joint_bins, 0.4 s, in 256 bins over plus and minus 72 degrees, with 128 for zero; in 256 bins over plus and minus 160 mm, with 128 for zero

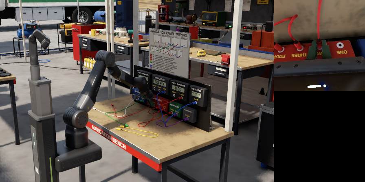R joints -15 46 74 -13 33 24, 734 84 68, 48 0 -88, 0 100 0, 12. Torso joints 339. Base. Camera -794 -1802 878, 57 77 -28, 81 -59 0

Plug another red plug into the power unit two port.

128 127 130 127 127 129 64 128 129 128 128
